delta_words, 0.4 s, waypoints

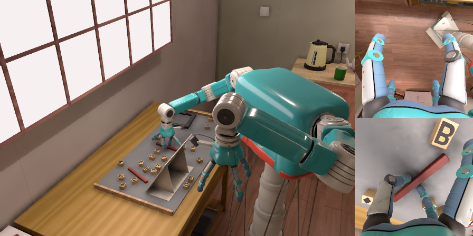R -74 1020 1493, 0 100 -1, -53 -1 -85, 20, tips 0 -16 123, 96 0 108, 0 17 123, -96 0 108. L 116 581 682, 0 100 0, -39 0 92, 126, tips 0 73 123, 73 0 123, 0 -73 123, -73 0 123. Base. Camera 1043, -1 49 87, 100 2 0

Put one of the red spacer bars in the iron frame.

R right 0 close 20t500505500i502500498m500493500r498500498 L right 0 B500500500
